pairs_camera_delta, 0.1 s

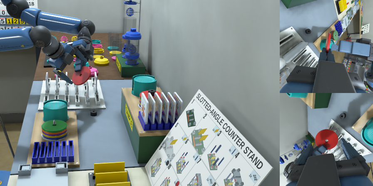R -254 -90 1438, 43 49 76, -50 83 -25, 94. L -248 -96 1489, -6 86 -51, -43 -48 -76, 7. Base. Camera 630, 5 -93 -37

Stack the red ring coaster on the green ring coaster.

R: position x=+2 y=+2 z=+5 rotation rx=+0.1 ry=+0.0 rz=+0.0 | L: position x=-1 y=-2 z=-2 rotation rx=-0.4 ry=-0.4 rz=+0.0 grip=-7 | base forward=+0 left=+0 turn_left=+0.0
